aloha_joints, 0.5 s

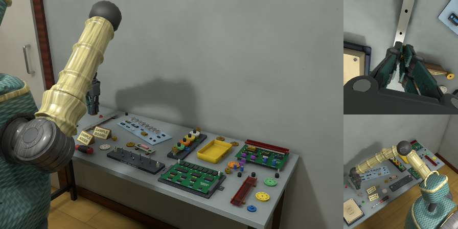R joints 130 -6 41 89 -35 -51 63, 727 181 100, 1 1 -100, -12 -99 -1, 7. Torso joints 546. Base. Camera -483 -908 715, 82 43 -38, 46 -89 0
[2.263, -0.111, 0.719, 1.547, -0.619, -0.898, 1.103, 0.06, 0.546, 0.000, 0.000, 0.000]

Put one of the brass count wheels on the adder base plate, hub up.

[2.386, 0.024, 0.650, 1.844, -0.662, -0.771, 1.118, 0.00, 0.546, 0.000, 0.000, 0.000]
